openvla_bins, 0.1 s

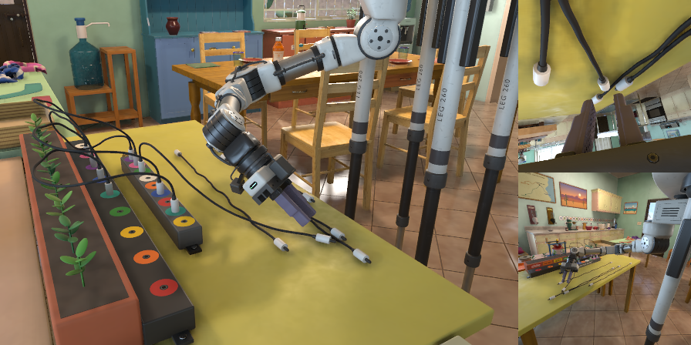R 87 80 812, 69 72 -5, 42 -35 84, 23. Base. Camera 434, 1 -92 -38

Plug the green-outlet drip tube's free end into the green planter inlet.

133 135 129 128 129 129 53 128 128 128
